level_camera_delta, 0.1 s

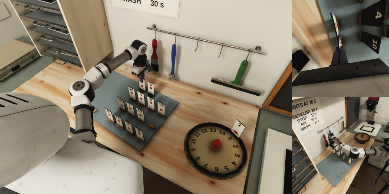R -62 736 813, 0 100 1, -59 1 -81, 2. Base. Camera 844, -4 74 67, 100 5 0

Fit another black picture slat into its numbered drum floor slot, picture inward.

R500482500500500500498 B500500500
